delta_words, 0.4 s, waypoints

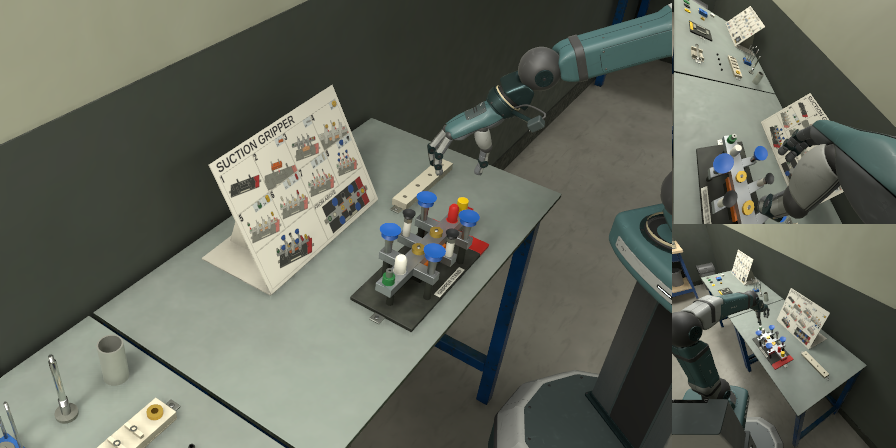R 273 793 1190, 0 100 0, -100 0 3, 60, tips 15 9 124, 24 84 125, 6 84 126. Base. Camera 1906, 3 62 78, 100 -5 0

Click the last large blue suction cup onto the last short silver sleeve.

done
